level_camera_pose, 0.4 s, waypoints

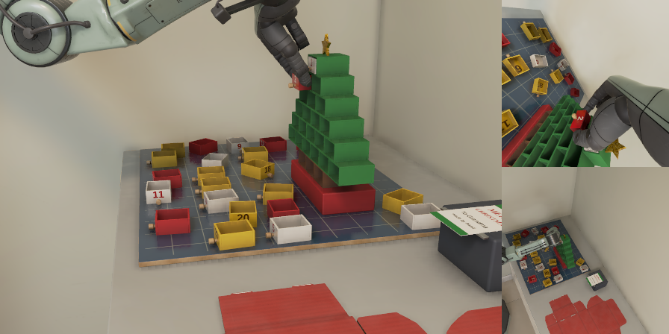R 83 132 933, 49 86 11, -20 -1 98, 26, tips 20 25 149, 19 85 151, 8 54 76, -13 52 67. Base. Camera 363, 0 31 95, 100 1 0
R521533483549586511480499598026t500500500i500500500m500500500r500500500 B500500500

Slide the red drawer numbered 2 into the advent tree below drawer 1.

R521533483549586511480499598031t500496500i500504500
